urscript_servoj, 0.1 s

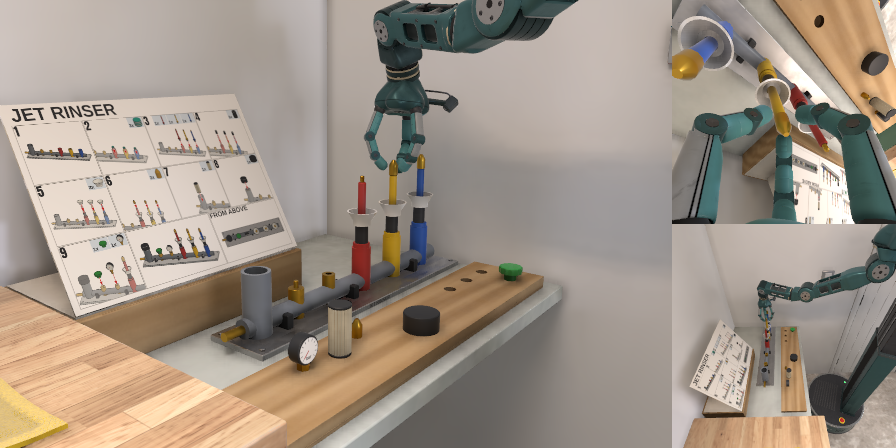R joints -2 55 40 -21 -81 -123, 649 8 202, -15 21 -97, -56 79 25, 28, tips 0 -23 153, 19 11 152, -19 11 152. Torso joints 810. Base. Camera -293 673 382, 84 -48 -25, -50 -87 0
servoj([-0.0284, 0.9603, 0.6960, -0.3689, -1.4113, -2.1487])
rq_move(207)
set_thumb([0.000, -0.023, 0.153])
set_index([0.019, 0.011, 0.152])
set_middle([-0.019, 0.011, 0.152])
set_torso([0.810])
set_base([0.000, 0.000, 0.0000])

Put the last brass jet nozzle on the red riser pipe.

servoj([-0.0247, 0.9640, 0.7711, -0.3562, -1.4867, -2.1803])
set_index([0.020, 0.011, 0.152])
